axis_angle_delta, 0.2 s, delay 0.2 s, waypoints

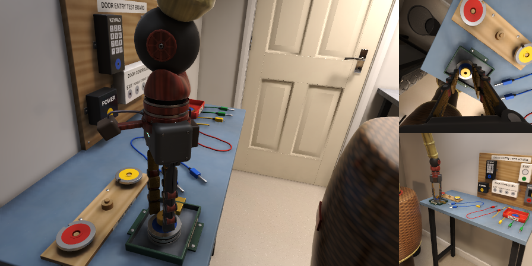R 457 158 57, 0 0 -100, 71 -70 0, 36. Camera 286 455 372, 33 -84 -43, -91 -40 7

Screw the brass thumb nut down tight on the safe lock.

position: 0.0 0.0 0.1; rotation: 0.00 -0.01 1.00 51.8
